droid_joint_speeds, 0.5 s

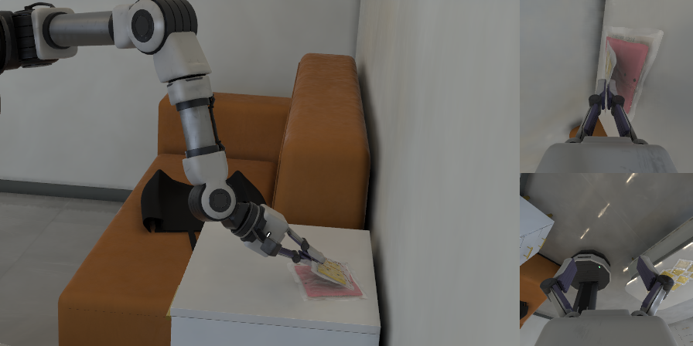R joints 126 0 67 0 -58 0, 680 -248 193, 0 0 -100, 0 -100 0, 96. L joints 107 10 84 65 50 -115, 677 483 44, 43 75 -51, -26 -44 -86, 1. Torso joints 518. Camera 1651 -519 643, -71 63 -30, 65 76 6

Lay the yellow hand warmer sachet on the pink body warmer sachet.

[0.00, 0.00, 0.00, 0.00, 0.00, 0.00, 0.00, -0.05, -0.02, -0.02, -0.01, 0.01, 0.04, 1.00, 0.000]
